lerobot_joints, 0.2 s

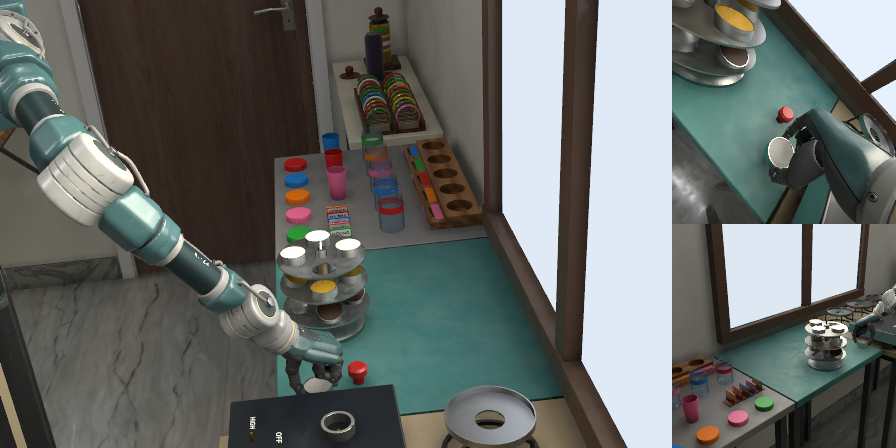R joints 40 73 -94 74 30 3 59, 428 -469 834, 0 5 -100, 100 7 1, 29, tips 15 15 124, 15 74 125, 7 45 62, -10 43 56, -22 41 51. Torso joints 884. Base. Camera 125 -1631 1745, 26 85 -46, 94 -34 -9
{"j1.pos": 39.6, "j2.pos": 72.5, "j3.pos": -94.1, "j4.pos": 74.0, "j5.pos": 30.1, "j6.pos": 3.4, "j7.pos": 59.2, "grip.pos": 30, "thumb_x.pos": 14.5, "thumb_y.pos": 15.4, "thumb_z.pos": 124.0, "index_x.pos": 15.0, "index_y.pos": 73.7, "index_z.pos": 125.1, "middle_x.pos": 6.6, "middle_y.pos": 45.3, "middle_z.pos": 62.3, "ring_x.pos": -9.9, "ring_y.pos": 43.3, "ring_z.pos": 55.5, "little_x.pos": -21.6, "little_y.pos": 41.4, "little_z.pos": 51.0, "t1.pos": 883.9, "forward.pos": 0.0, "left.pos": 0.0, "turn_left.pos": 0.0}

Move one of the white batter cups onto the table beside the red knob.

{"j1.pos": 37.8, "j2.pos": 71.8, "j3.pos": -92.4, "j4.pos": 73.1, "j5.pos": 30.4, "j6.pos": 3.6, "j7.pos": 58.4, "grip.pos": 15, "thumb_x.pos": 16.0, "thumb_y.pos": 27.9, "thumb_z.pos": 122.5, "index_x.pos": 16.2, "index_y.pos": 61.7, "index_z.pos": 123.1, "middle_x.pos": 6.6, "middle_y.pos": 45.3, "middle_z.pos": 62.2, "ring_x.pos": -10.0, "ring_y.pos": 43.7, "ring_z.pos": 55.2, "little_x.pos": -21.1, "little_y.pos": 40.9, "little_z.pos": 51.1, "t1.pos": 883.9, "forward.pos": -0.1, "left.pos": 0.1, "turn_left.pos": 0.0}
